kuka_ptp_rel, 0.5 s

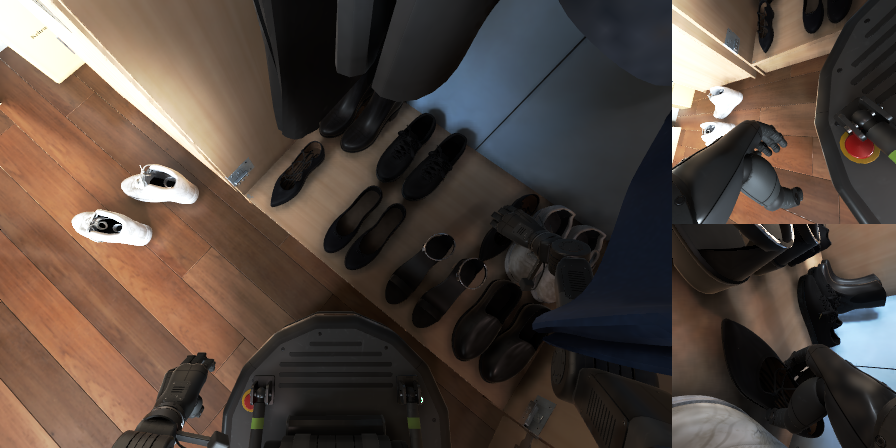R joints 36 25 14 38 81 -37 -137, 500 -502 44, 32 -41 -86, 62 77 -14, 47, tips 16 12 125, 22 75 125, 4 73 125, -12 71 121, -27 86 110. L joints -40 12 4 122 -1 -34 8, 113 287 170, -33 12 -94, -94 1 33, 63, tips 15 -8 124, 21 -86 125, 4 -86 125, -13 -86 122, -27 -88 110. Torso joints 7. Base. Head 0 46. Camera 312 -1 870, 23 0 -97, 0 -100 0

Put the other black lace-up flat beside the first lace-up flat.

R: PTP_REL {A1 -15.10, A2 5.73, A3 -1.42, A4 31.60, A5 -13.07, A6 -3.67, A7 31.99}
R: GRIP(32.3)
L: GRIP(63.4)
